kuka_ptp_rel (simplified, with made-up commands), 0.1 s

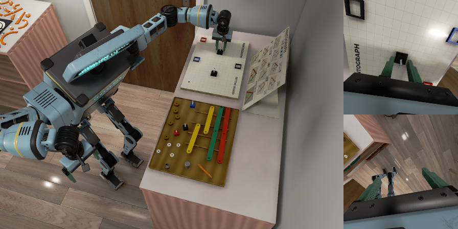R joints 19 124 31 118 126 -86 40, 394 -338 236, 0 0 -100, 0 -100 0, 110. L joints 128 96 -94 73 -91 92 -90, 345 729 57, 1 -1 -100, -92 -38 0, 34. Torso joints 345. Base. Camera 994 -494 1239, -39 45 -80, 78 62 -4

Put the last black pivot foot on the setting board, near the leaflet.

L: PTP_REL {A1 -0.04, A2 0.28, A3 1.43, A4 4.17, A5 -0.05, A6 1.58, A7 4.87}
